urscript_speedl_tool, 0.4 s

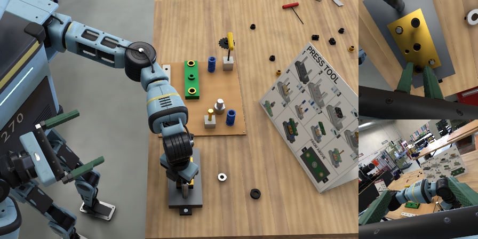R -222 648 410, 83 9 55, 50 33 -80, 110. L -24 1038 491, 1 100 0, 80 -1 -60, 20. Base. Camera 1102, -2 82 57, 100 3 0

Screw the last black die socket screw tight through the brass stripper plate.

speedl(in_tool([0.000, 0.000, 0.000, 0.00, 0.00, 0.00]), a=5) # right
rq_move(0) # right
speedl(in_tool([0.000, 0.001, 0.001, 0.00, 0.02, -2.07]), a=5) # left
rq_move(208) # left
set_base([0.000, 0.000, 0.000])
